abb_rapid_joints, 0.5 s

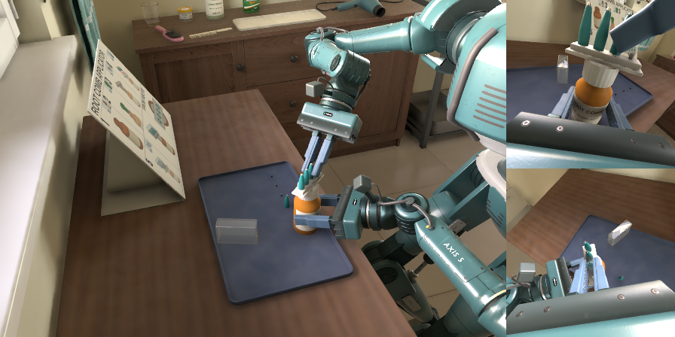R joints 71 35 -73 127 -128 70 42, 426 5 148, 47 51 -72, 74 -67 0, 11. L joints 31 38 -74 124 -28 -50 -108, 438 14 50, 84 -48 -25, -50 -87 0, 52. Torso joints 319. Base. Camera 608 638 637, -9 -80 -59, -99 14 -4
T_ROB_R: MoveAbsJ [70.7,35.3,-73.3,126.9,-128.1,69.9,42.1], vmax, fine, tool0;
T_ROB_R: g_MoveTo 10.8;
T_ROB_L: MoveAbsJ [30.9,37.9,-74.5,123.8,-28.1,-50.5,-107.7], vmax, fine, tool0;
T_ROB_L: g_MoveTo 52.1;
Set_torso [318.7];
Set_base [0.0,0.0,0.0];

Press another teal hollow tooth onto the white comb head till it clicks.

T_ROB_R: MoveAbsJ [68.5,35.5,-74.8,126.1,-130.1,68.8,41.8], vmax, fine, tool0;
T_ROB_R: g_MoveTo 0.0;
T_ROB_L: MoveAbsJ [31.1,37.9,-74.7,123.4,-27.3,-50.6,-107.9], vmax, fine, tool0;
T_ROB_L: g_MoveTo 47.1;
Set_torso [317.7];
